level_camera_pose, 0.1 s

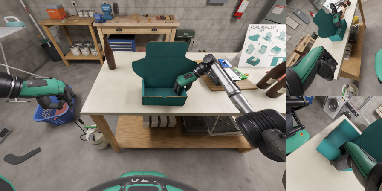R 223 462 433, -1 100 -1, -99 -1 -12, 3, tips 16 37 125, 21 56 126, 4 54 125, -13 52 121, -27 50 109. L -267 311 229, 7 100 6, -76 9 -64, 0, tips 21 -44 80, 17 -48 125, 6 -43 74, -10 -40 66, -23 -38 59. Base. Head 0 45. Camera 1384, 0 74 67, 100 0 0
R556616358499600499401499488003t500500500i500500500m500500500r500500500l500500500 L433578307507600506424509436000t500500500i500500500m500500500r500500500l500500500 B500500500 E500500

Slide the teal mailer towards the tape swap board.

R563615363500600499401500485000t503535482i498476489m501492495r501498499l500499500
